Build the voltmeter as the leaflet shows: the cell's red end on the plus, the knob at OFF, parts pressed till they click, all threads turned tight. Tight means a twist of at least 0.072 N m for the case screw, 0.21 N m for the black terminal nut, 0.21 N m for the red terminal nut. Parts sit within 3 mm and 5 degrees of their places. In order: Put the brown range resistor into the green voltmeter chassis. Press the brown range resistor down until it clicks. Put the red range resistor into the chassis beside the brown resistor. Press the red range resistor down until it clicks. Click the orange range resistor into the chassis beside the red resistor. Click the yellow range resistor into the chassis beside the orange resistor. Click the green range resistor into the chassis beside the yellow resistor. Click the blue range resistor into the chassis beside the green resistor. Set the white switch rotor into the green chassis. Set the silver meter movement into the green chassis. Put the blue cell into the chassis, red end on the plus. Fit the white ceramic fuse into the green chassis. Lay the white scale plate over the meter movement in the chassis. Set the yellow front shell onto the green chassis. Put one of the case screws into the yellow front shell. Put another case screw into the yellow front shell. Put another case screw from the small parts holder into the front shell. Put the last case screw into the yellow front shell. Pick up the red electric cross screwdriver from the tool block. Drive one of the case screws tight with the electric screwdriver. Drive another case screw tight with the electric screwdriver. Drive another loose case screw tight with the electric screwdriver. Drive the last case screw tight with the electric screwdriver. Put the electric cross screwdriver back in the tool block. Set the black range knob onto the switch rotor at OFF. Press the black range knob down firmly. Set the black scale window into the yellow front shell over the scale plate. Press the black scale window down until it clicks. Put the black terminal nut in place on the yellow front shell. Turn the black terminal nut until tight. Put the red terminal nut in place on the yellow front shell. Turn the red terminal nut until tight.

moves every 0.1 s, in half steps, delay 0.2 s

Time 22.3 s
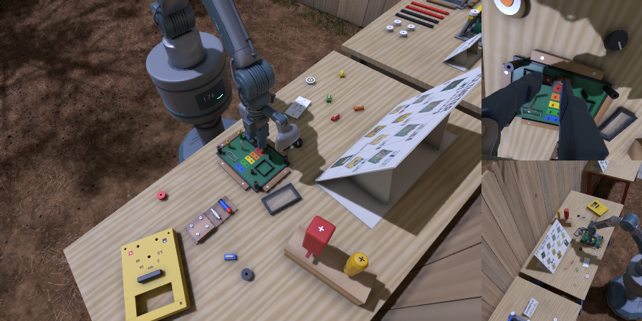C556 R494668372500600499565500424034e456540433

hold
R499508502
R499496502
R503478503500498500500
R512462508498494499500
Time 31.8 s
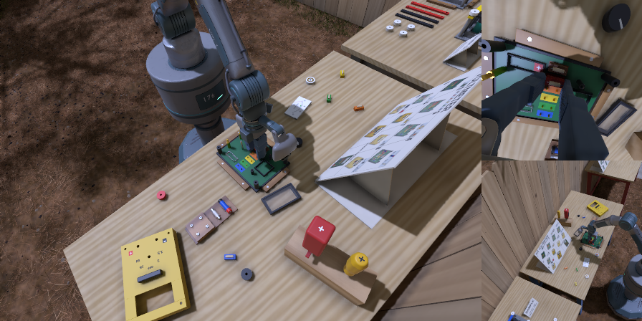C556 R492671365504600496565494425029e455542429

hold
R500500503
R500500503498500499510
R500500503498500499505
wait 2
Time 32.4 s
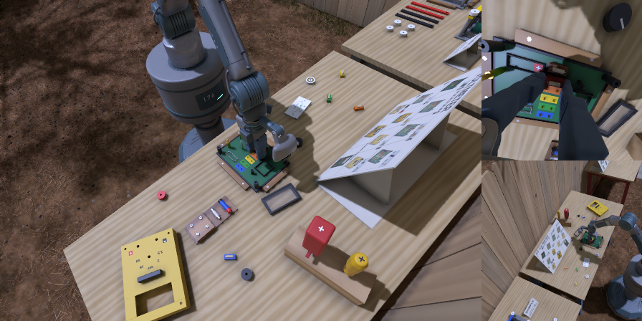C556 R493671364504600495565494425032e455542429

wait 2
R500500500
R500498500
R500490500
R500482500
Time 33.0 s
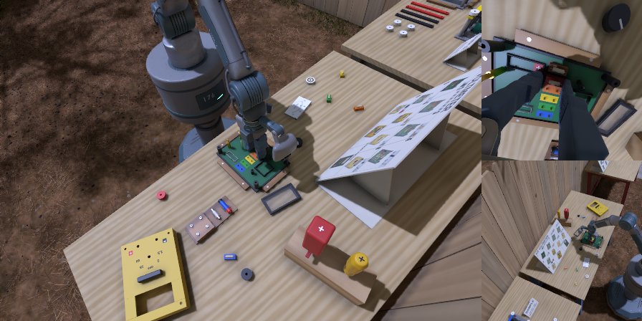C556 R493671364504600496565494425034e455542429

R500480503
R500482503
R500484503
R497484503502500501500
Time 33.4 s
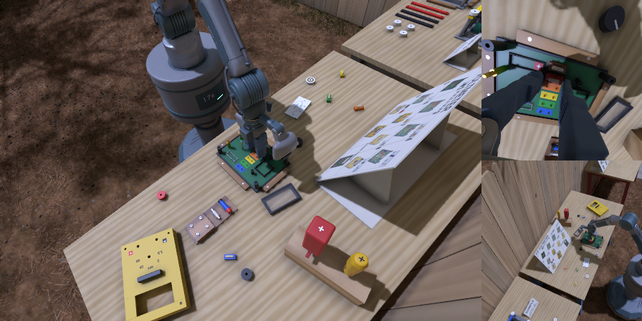C556 R493668364504600495565494425034e454541430

R494486510505500504500
R487488518508500507500
R486494522506500505500
R487500521
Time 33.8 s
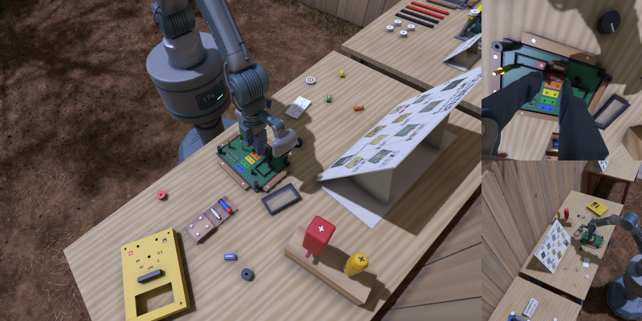C556 R492666366502600498566497425034e454540431

R491508513
R496512505
R499514502
R500512503
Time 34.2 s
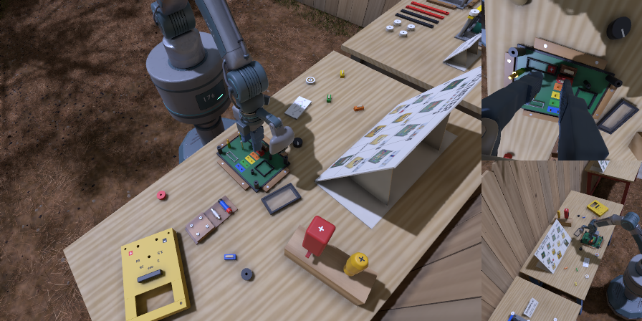C556 R490667369500600500566500425034e453540431

R500514503
R500518503
hold
hold
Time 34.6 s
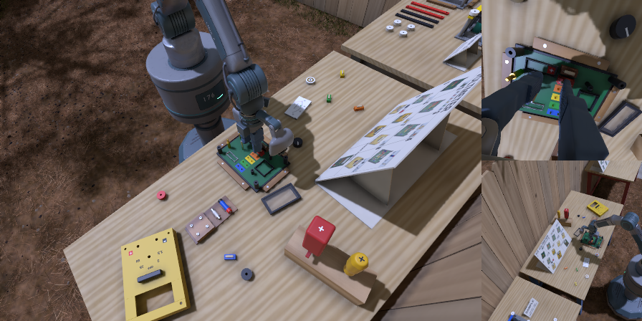C556 R490668369501600500566499424034e454540431

R500508503
R500496503
R500472503
R505448507500498500500
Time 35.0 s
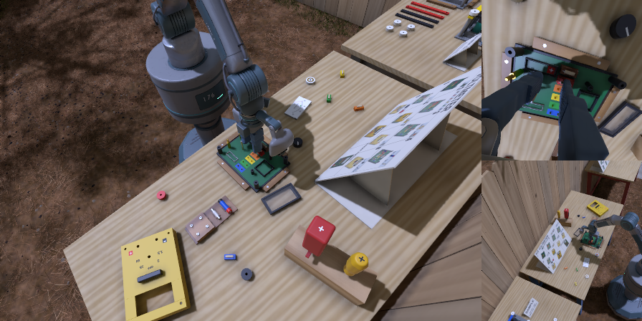C556 R490668369500600500566500424034e454540431

R535446520500490500500
R574462533500482500500
R604484541497474500500
R615500547499466499500
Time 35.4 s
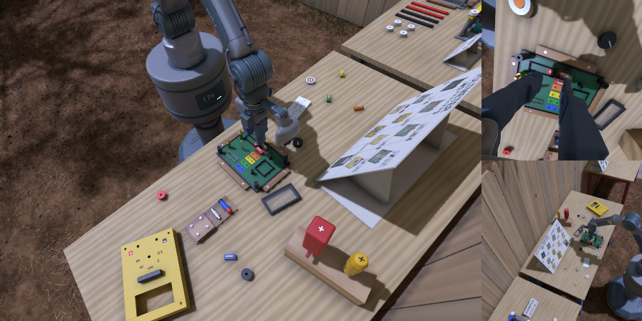C556 R498658372500600500571500429034e455537436

R619508552499462499500
R620510551499460496507
R620508550499460496500
R617508550500460496500
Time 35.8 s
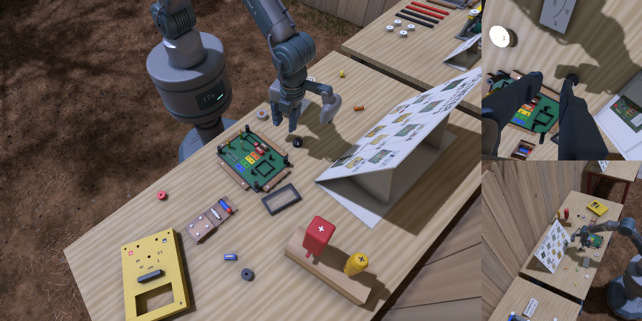C556 R527660384501600499589498455039e468541440

R617508549500458496500
R619510550500458496500
R620510550499460496500
R617508548499462496500
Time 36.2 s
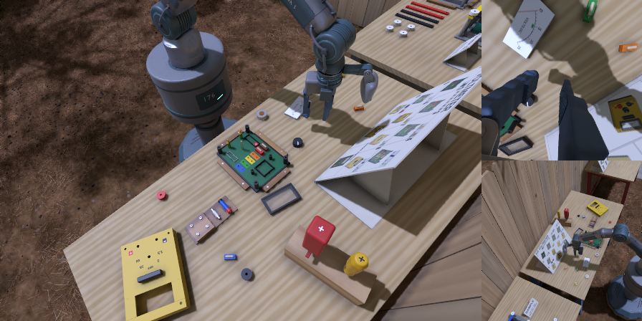C556 R550662393503600499598497481041e482550443

R614508547499464494500
R606510545502468494500
R581514536502478496500
R554516522500486498500
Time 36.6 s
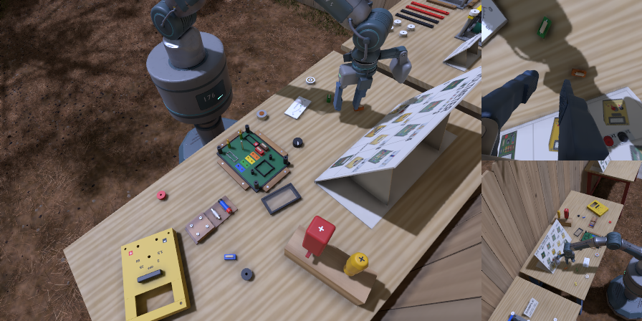C556 R578665405505600501599495510041e495562447

R525508509
R506500503
hold
R496498499500500498500
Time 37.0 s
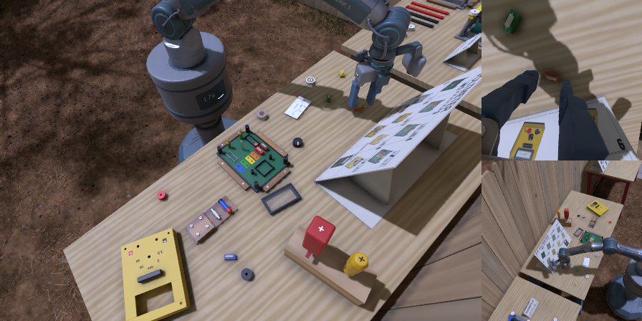C556 R583667407505600501599495514041e500568448

hold
hold
R498496500
hold
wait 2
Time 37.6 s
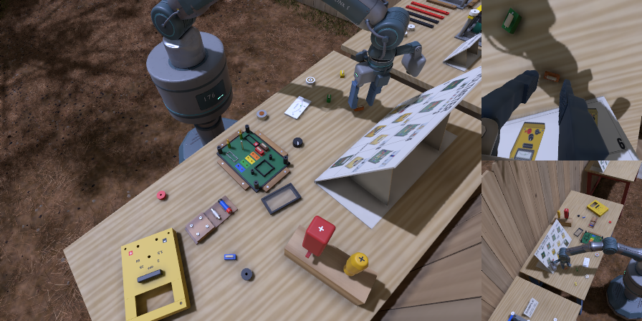C556 R583667407506600501599494514041e500568447

R496496499
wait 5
R494496499
hold
hold
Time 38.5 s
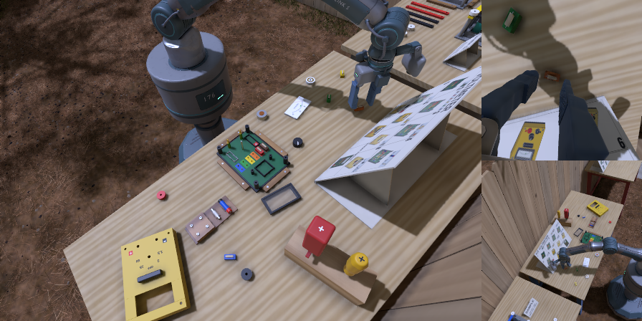C556 R583667407506600501599494514041e500568447

hold
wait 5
R496510497500504498500
R495520495500506498500
R494520497500504500500
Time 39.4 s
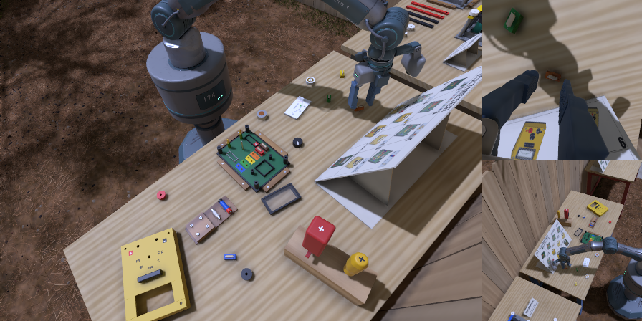C556 R583667407506600501599494514041e500568447

R496510500
R498512502
R498516502
R498512502
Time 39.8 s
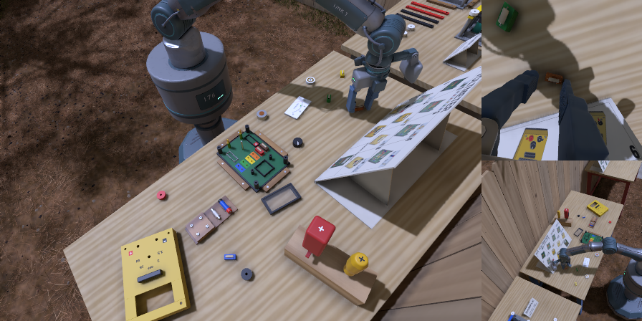C556 R582672406506600501599494511041e500570446

hold
hold
R496496500500500500477
hold
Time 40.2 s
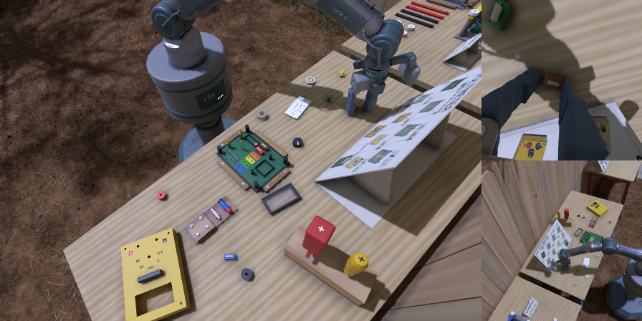C556 R582674406506600501599494511041e501571446

R498496500
hold
hold
hold
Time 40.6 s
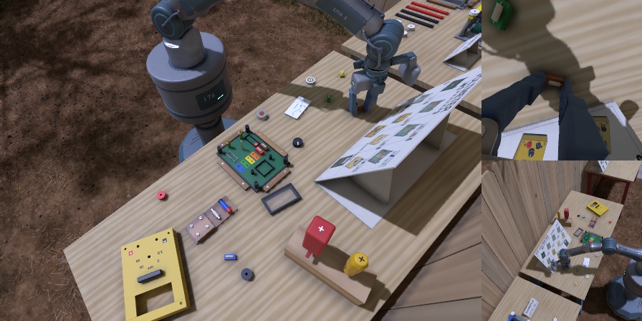C556 R582674406506600501599494511029e501571446

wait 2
R496472500
R492446499
R469426488500506498500
R441424473500514500500
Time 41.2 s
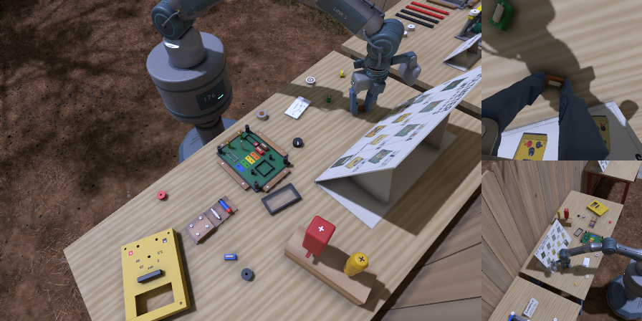C556 R582671406506600501599494511029e499568447

R411446459500522500500
R393478449500528500500
R385496446502532502500
R384498447502534502500
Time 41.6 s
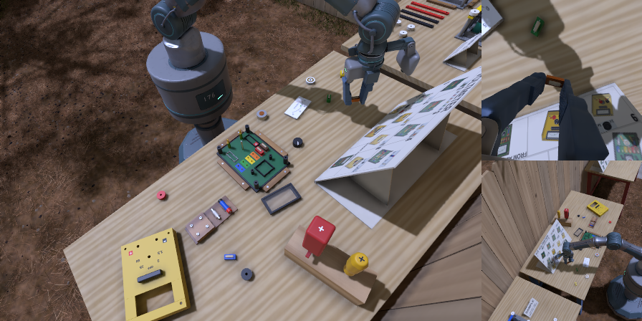C556 R568658399507600500600493499029e487553445

R384498446500536502500
R383496445498538502500
R384498446499538502500
R383498446500538500500
